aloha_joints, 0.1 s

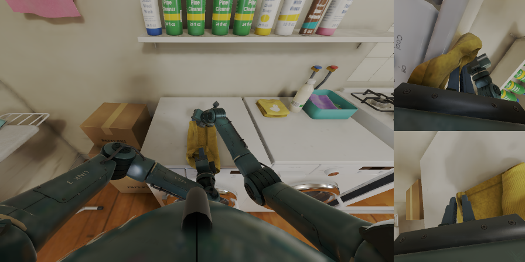R joints 41 -6 -21 60 22 -52 30, 675 8 883, 62 44 -65, -1 -83 -56, 12. L joints 60 3 -119 93 -19 -105 -140, 462 -21 879, 99 7 -13, 11 22 97, 5. Torso joints 429. Base. Head 0 45. Camera 111 0 1359, 71 0 -71, 0 -100 0
[1.046, 0.048, -2.073, 1.623, -0.338, -1.831, -2.441, 0.04, 0.714, -0.109, -0.359, 1.043, 0.389, -0.910, 0.532, 0.11, 0.429, 0.000, 0.000, 0.000, 0.000, 0.784]

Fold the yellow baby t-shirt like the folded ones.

[1.046, 0.048, -2.073, 1.623, -0.337, -1.830, -2.442, 0.06, 0.696, -0.088, -0.361, 1.121, 0.376, -0.969, 0.547, 0.11, 0.429, 0.000, 0.000, 0.000, 0.000, 0.784]
